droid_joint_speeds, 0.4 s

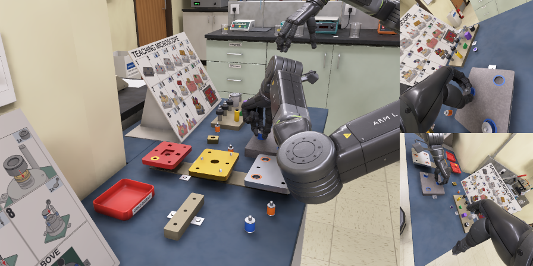R joints 109 77 -78 111 108 -76 -8, 417 -305 233, 0 0 -100, 71 70 0, 96, tips 15 -12 123, 21 106 124, 4 106 125, -13 107 122, -28 104 102. L joints 65 27 -63 110 52 -76 27, 462 -1 43, 0 0 -100, -71 71 0, 12, tips 16 -33 124, 24 -61 125, 7 -59 125, -10 -42 58, -22 -41 52. Torso joints 255. Base. Camera 265 906 439, 36 -84 -40, -92 -38 -2

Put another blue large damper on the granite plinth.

[0.00, 0.00, 0.00, 0.00, 0.00, 0.00, 0.00, 0.00, 0.000, 0.000, 0.000, 0.000, 0.000, 0.000, 0.000, 0.000, 0.000, 0.000, 0.000, 0.000, 0.000, 0.000, 0.000, -0.01, 0.00, 0.00, 0.00, -0.01, 0.00, 0.01, 1.00, 0.000, 0.003, 0.002, 0.000, 0.000, 0.000, 0.000, 0.000, 0.000, 0.000, 0.000, 0.000, 0.000, 0.000, 0.000, 0.000, 0.000, 0.000, 0.000]
